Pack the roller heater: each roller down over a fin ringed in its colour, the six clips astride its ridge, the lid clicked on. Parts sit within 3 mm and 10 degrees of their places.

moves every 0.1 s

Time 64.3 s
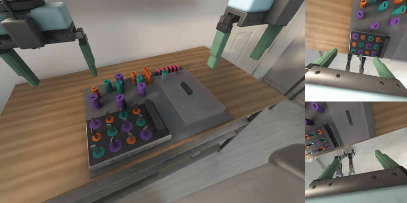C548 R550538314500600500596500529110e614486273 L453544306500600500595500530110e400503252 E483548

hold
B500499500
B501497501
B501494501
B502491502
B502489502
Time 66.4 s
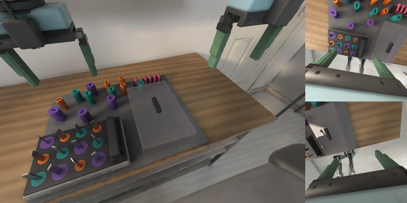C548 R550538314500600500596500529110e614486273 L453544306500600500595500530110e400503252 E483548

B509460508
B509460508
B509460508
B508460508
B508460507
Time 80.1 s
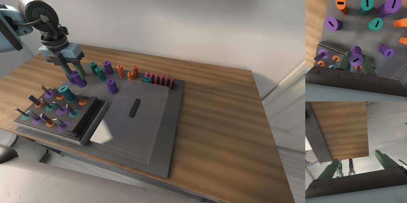C552 R586537282500600500598500479110e622484214 L426582344499600500600501494037e378527284 E511552

L485451477
L477468466
L471484457499499500500
L468496452
L468502451
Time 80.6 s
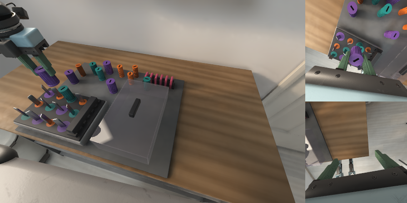C552 R586536282500600500598500479110e622484214 L415567328499600500600501496037e365528268 E511552

L469506453
L471508457499499500500
L477507466
L485506476
L492504488
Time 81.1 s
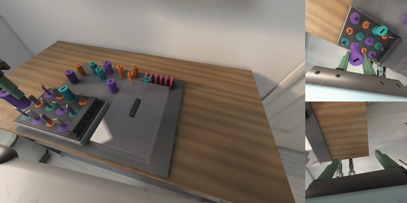C552 R586536282500600500598500479110e622484214 L400570306500600500600500497037e357539248 E511552

L497501496
hold
hold
L501508500
L501516500
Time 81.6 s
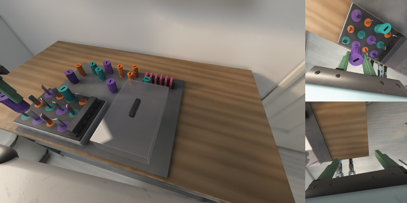C552 R586536282500600500598500479110e622484214 L400572304499600499600501497037e356540246 E511552

L500518500
L500516500
L500518500
L500521500
L500523500
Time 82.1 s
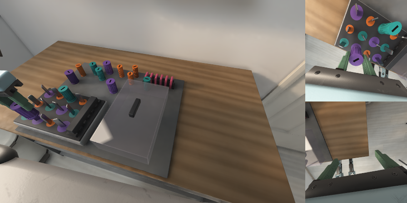C552 R586536282500600500598500479110e622484214 L400583304499600499600501497037e356542244 E511552

L500521500
L500516500
L500510500
L500504500
hold
hold
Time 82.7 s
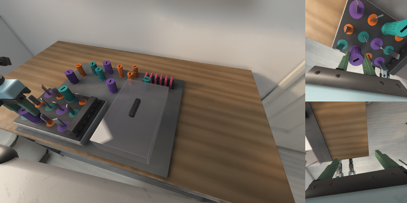C552 R586536282500600500598500479110e622484214 L400588304499600500600501497037e355542243 E511552

L500500500
hold
hold
hold
L500500500500500500514
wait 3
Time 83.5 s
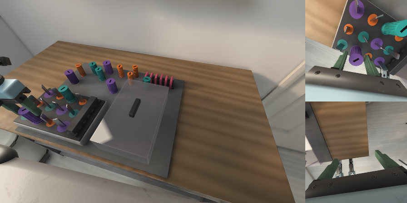C552 R586536282500600500598500479110e622484214 L400588304499600500600501497051e355542243 E511552

L500494500
L500480501
L501471509500498500503
L503474530500494500500
L505485549500491500500
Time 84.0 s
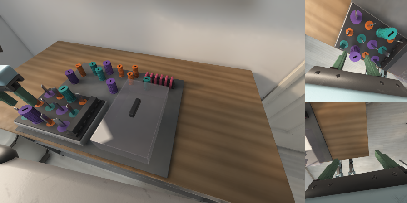C552 R586536282500600500598500479110e622484215 L400579310499600500600501501054e357539249 E511552

L506498561500489500500
L506506565500488500500e523483549
L506509566501488500500e527484549
L506510566501488501500
L506515564501487501500
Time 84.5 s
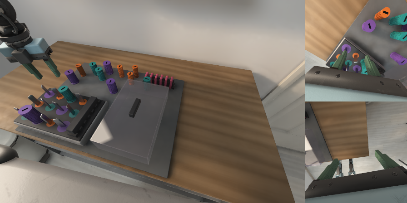C552 R586536282500600500598500479110e622484214 L403581344499600499598501522054e370531275 E511552

L505517557501489500500
L503514544501492500500
L502510529502494501500
L501505513
L500502503501499500500
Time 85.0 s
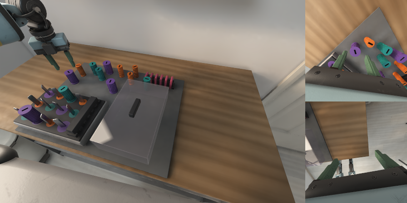C552 R586536282500600500598500479110e622484214 L405587363499600499594501535054e383532290 E511552

L499500500
hold
L499505500
L498516499
L497524499
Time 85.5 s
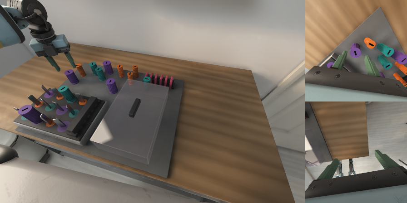C552 R586536282500600500598500479110e622484214 L405590363499600500593501536054e383533290 E511552

L498524500
L500520500
L501512500e501500501
L501506500500500500460
L500501500500500500460
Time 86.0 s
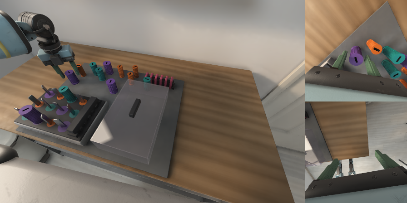C552 R586537282500600500598500479110e622485214 L404599363499600500594501535048e383536290 E511552

L499501499500500500460
L500500500500500500490
L500495500500500500490
L500483500500500500490
L499468497500502500500
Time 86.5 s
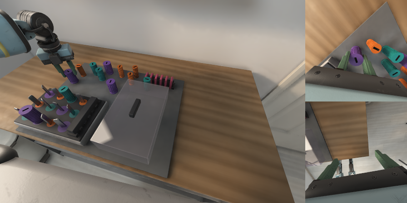C552 R586537282500600500598500479110e622485214 L404596363499600500594501535036e383535290 E511552

L496456490500505500500
L492453479500508500500
L488459466500512500500
L485467457499514500500
L483476453499515500500
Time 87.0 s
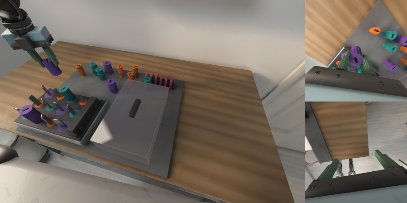C552 R586537282500600500598500479110e622485214 L400575350499600500598501519036e373529279 E511552

L484484457499514500500
L488493466499511500500
L493499477499507500500
L497501489
L499501497
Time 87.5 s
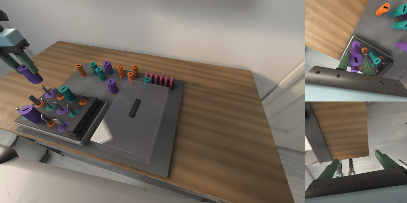C552 R586537282500600500598500479110e622485214 L394570335499600500600501503036e364532266 E511552

hold
hold
L500508500
L499516499500501500500
L499519499
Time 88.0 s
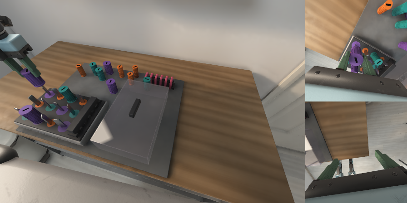C552 R586537282500600500598500479110e622485214 L394575334499600500600501502036e364533266 E511552

L499517500
L500519500
L500521500
L500522500
L500521500
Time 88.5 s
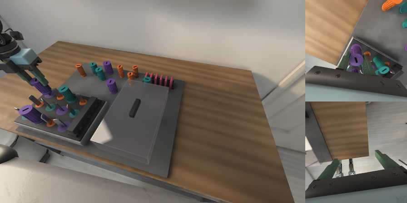C552 R586537282500600500598500479110e622485214 L394586334499600500600501502036e363536265 E511552

L500516500
L500510500
L500505500
hold
hold
L500500500
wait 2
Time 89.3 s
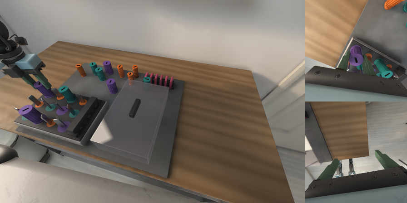C552 R586537282500600500598500479110e622485214 L394589334499600500600501502036e363537264 E511552

hold
L500500500500500500514
hold
hold
hold
L500499500
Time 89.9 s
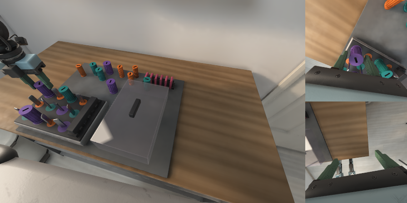C552 R586537282500600500598500479110e622485214 L394589334499600500600501502050e363537264 E511552

L500488501
L501473502500500500492
L508471518500498500500
L516480538500496500500
L522495553500496500500
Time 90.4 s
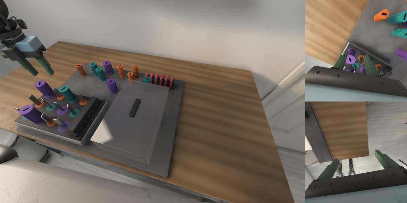C552 R586537282500600500598500479110e622485215 L398578345500600499600500505045e368534273 E511552

L524509558500495501500e540492548
L523517558501495501500
L522518556501495500500
L518517546501495500500
L514513535
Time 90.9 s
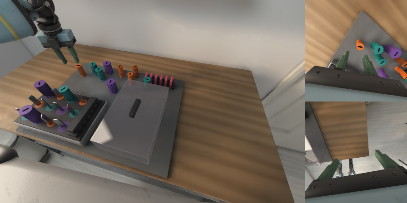C552 R586537282500600500598500479110e622485214 L409586372500600499599501514042e392533296 E511552

L508508521501498501500
hold
hold
L498500500501500500500
hold
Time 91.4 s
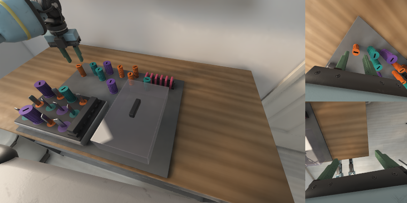C552 R586537282500600500598500479110e622485214 L411588376499600499599501515042e398534301 E511552

L500509501
L499521500
L499526500
L499523500
L500517500
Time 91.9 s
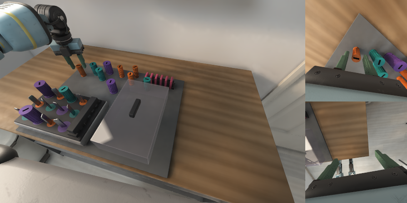C552 R586537282500600500598500479110e622485214 L410598376499600500599501515042e398538301 E511552

L500509500500500500460
L500504500500500500460
L500501500500500500460
L500500500500500500473
hold
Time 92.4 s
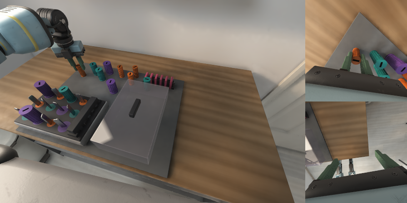C552 R586537282500600500598500479110e622485214 L410600376499600500599501515025e398539301 E511552

L500490500
L500477500
L503464493500501500500
L507457483500502500500
L511462471500502500500e474481483
